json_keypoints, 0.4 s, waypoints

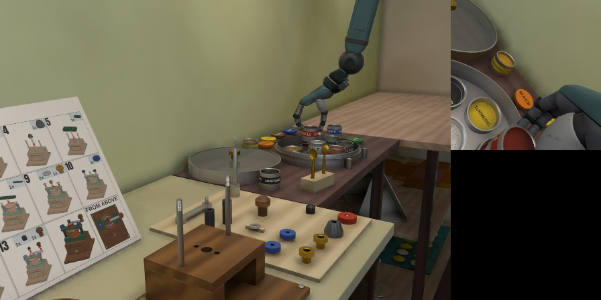R 586 74 940, 0 0 -100, 99 11 0, 44, tips 15 17 124, 24 76 125, 6 76 125. Base. Camera 160 1484 1250, 45 -86 -26, -89 -46 -1
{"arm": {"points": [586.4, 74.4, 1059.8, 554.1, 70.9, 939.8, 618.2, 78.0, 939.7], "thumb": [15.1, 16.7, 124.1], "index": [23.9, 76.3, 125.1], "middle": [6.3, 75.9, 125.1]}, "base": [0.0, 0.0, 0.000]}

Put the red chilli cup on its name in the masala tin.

{"arm": {"points": [585.8, 73.8, 1035.2, 561.1, 71.1, 915.3, 610.2, 76.6, 915.2], "thumb": [16.3, 38.6, 119.4], "index": [22.9, 65.1, 123.4], "middle": [6.2, 65.5, 122.4]}, "base": [-0.1, 0.0, 0.000]}
